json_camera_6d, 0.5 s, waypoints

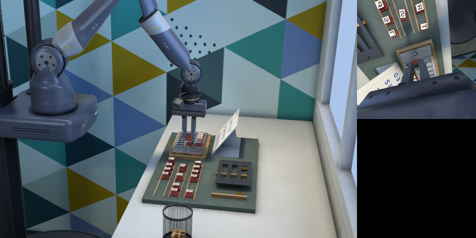R 35 52 1799, -2 93 35, -99 -8 14, 16. Base. Camera 785, 2 -93 -36
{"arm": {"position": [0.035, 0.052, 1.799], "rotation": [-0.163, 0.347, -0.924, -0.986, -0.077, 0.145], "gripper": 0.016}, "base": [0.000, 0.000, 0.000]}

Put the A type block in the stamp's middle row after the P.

{"arm": {"position": [0.041, 0.055, 1.843], "rotation": [-0.163, 0.354, -0.921, -0.986, -0.076, 0.145], "gripper": 0.011}, "base": [0.000, 0.000, 0.000]}
